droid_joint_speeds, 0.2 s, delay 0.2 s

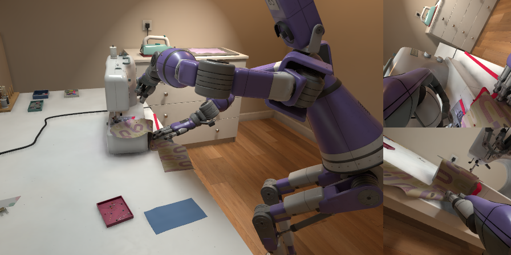R joints 105 15 -101 92 -164 42 -102, 552 143 699, 19 25 -95, 77 56 30, 30, tips 56 104 74, 27 143 96, 4 154 101, -18 146 97. L joints -40 129 74 92 81 -43 -16, 668 215 901, 38 27 -88, -58 81 0, 0, tips 17 -40 106, 19 -51 107, 7 -44 68, -10 -42 60. Torso joints 280. Camera 90 1083 1277, 34 -84 -42, -92 -40 4

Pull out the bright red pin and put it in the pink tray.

[0.01, 0.00, 0.00, 0.01, 0.00, 0.01, 0.00, 0.70, 0.000, 0.000, 0.000, 0.000, 0.000, 0.000, 0.000, 0.000, 0.000, -0.001, -0.005, 0.002, -0.19, 0.10, 0.05, -0.19, 0.29, -0.03, 0.12, 1.00, 0.000, 0.027, 0.005, -0.003, -0.031, 0.005, -0.002, -0.002, 0.014, 0.000, 0.005, 0.020, -0.003]
